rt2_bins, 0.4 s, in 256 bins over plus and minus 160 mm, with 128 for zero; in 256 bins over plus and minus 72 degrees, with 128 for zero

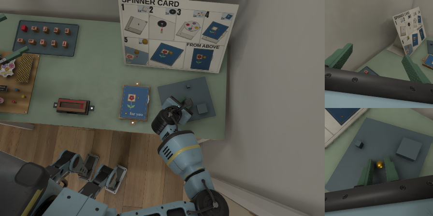R 519 -377 23, 66 -24 -71, -34 -94 1, 25. L 463 235 274, 85 -50 -18, -53 -80 -28, 110. Base. Camera 274 -364 946, 20 8 -98, 36 -93 0

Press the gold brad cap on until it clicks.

0 128 128 128 128 128 128 255 128 128 128 128 128 128 0 128 128 128
